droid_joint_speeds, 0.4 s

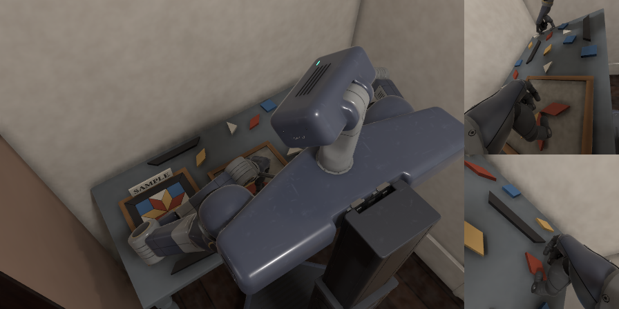R joints 88 50 -75 77 65 -59 -29, 473 -486 31, 0 0 -100, 99 13 0, 23, tips 16 20 107, 16 74 108, 6 43 74, -10 40 66, -21 39 60. L joints 40 50 -106 121 30 -65 39, 314 -29 74, -7 -7 -99, -66 75 0, 21, tips 16 -22 106, 17 -72 108, 6 -43 74, -10 -40 66, -22 -39 59. Torso joints 608. Base. Camera -238 335 1133, 54 -25 -81, -52 -85 -8

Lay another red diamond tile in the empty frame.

[0.00, 0.00, 0.00, 0.01, -0.01, 0.00, 0.01, 0.75, 0.000, 0.000, 0.000, 0.000, 0.000, 0.000, 0.000, 0.000, 0.000, 0.000, 0.000, 0.000, 0.000, 0.000, 0.000, 0.64, 0.16, 0.00, 0.12, 0.61, 0.16, -0.86, 0.66, -0.003, 0.019, 0.005, -0.003, -0.020, 0.005, 0.000, 0.000, 0.000, 0.000, 0.000, 0.000, 0.000, 0.000, 0.000, 0.000, 0.000, 0.000, 0.000]
